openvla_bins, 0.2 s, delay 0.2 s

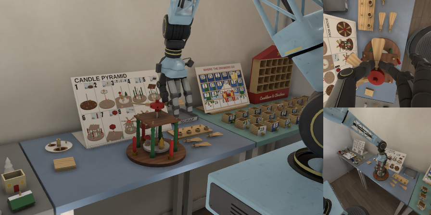R 25 -28 1153, -9 90 44, 55 41 -73, 6, tips 0 -17 175, 30 95 176, 0 12 178, -30 95 176. Camera 534, 3 -95 -30

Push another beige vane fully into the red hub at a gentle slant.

127 128 127 128 128 128 0 128 128 128 128 128 128 128 128 128 128 128 128
